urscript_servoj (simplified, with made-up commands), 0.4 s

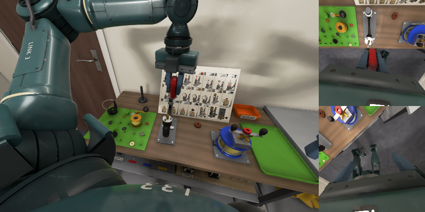R joints 131 45 -94 119 -52 98 -105, 317 -154 317, 0 0 -100, 0 -100 0, 110. L joints 136 49 -112 112 122 -92 71, 380 204 286, 0 0 -100, 21 -98 0, 23. Torso joints 333. Base. Head 37 40. Camera 97 51 482, 61 46 -64, 60 -80 0
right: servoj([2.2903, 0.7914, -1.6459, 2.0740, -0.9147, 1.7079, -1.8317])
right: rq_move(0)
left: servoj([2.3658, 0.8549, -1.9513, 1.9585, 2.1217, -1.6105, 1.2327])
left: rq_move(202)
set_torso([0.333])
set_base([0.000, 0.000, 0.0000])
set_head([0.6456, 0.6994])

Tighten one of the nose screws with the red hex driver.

left: servoj([2.3572, 0.8585, -1.9548, 1.9688, 2.1126, -1.6011, 1.2496])
left: rq_move(254)
set_base([0.000, 0.000, 0.0004])
set_head([0.6432, 0.6995])
